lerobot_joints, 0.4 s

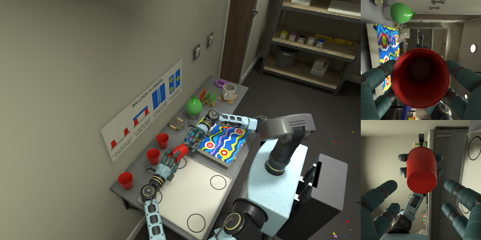R joints 18 49 -24 111 -46 56 -74, 432 -71 206, 5 100 0, -1 0 -100, 62, tips 19 -39 131, 19 39 131, -19 39 131, -19 -39 131. L joints 42 52 -52 105 -31 44 -84, 460 29 205, 5 -100 0, 1 0 100, 59, tips 19 38 131, 19 -38 131, -19 -35 131, -19 34 131. Torso joints 638. Base. Camera 104 553 1095, 37 -60 -71, -85 -52 -1
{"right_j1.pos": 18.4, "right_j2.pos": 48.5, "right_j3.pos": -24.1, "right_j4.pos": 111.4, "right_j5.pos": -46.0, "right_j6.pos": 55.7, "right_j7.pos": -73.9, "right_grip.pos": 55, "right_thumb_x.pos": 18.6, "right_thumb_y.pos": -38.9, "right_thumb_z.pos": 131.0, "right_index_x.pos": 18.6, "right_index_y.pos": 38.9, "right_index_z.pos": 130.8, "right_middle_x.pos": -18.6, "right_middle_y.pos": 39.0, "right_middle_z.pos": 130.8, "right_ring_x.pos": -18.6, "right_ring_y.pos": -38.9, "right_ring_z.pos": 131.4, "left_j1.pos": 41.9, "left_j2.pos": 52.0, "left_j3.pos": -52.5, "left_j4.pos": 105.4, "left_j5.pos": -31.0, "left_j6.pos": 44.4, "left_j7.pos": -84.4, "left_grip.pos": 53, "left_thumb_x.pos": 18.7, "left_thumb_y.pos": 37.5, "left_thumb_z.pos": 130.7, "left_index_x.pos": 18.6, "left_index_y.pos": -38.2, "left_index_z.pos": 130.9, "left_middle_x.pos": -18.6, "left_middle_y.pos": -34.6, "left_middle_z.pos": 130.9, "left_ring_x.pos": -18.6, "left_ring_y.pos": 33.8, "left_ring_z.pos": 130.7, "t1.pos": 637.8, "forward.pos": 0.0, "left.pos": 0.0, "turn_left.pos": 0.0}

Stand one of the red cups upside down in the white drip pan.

{"right_j1.pos": 24.9, "right_j2.pos": 42.8, "right_j3.pos": -30.3, "right_j4.pos": 108.0, "right_j5.pos": -50.4, "right_j6.pos": 54.3, "right_j7.pos": -71.5, "right_grip.pos": 47, "right_thumb_x.pos": 18.6, "right_thumb_y.pos": -34.9, "right_thumb_z.pos": 131.0, "right_index_x.pos": 18.6, "right_index_y.pos": 34.4, "right_index_z.pos": 130.8, "right_middle_x.pos": -18.6, "right_middle_y.pos": 34.5, "right_middle_z.pos": 130.8, "right_ring_x.pos": -18.6, "right_ring_y.pos": -33.9, "right_ring_z.pos": 131.4, "left_j1.pos": 41.9, "left_j2.pos": 52.0, "left_j3.pos": -52.5, "left_j4.pos": 105.4, "left_j5.pos": -30.9, "left_j6.pos": 44.5, "left_j7.pos": -84.4, "left_grip.pos": 40, "left_thumb_x.pos": 18.6, "left_thumb_y.pos": 33.6, "left_thumb_z.pos": 130.1, "left_index_x.pos": 18.6, "left_index_y.pos": -29.5, "left_index_z.pos": 130.3, "left_middle_x.pos": -18.6, "left_middle_y.pos": -30.6, "left_middle_z.pos": 130.5, "left_ring_x.pos": -18.6, "left_ring_y.pos": 29.9, "left_ring_z.pos": 130.2, "t1.pos": 637.8, "forward.pos": 0.0, "left.pos": -0.1, "turn_left.pos": 0.0}
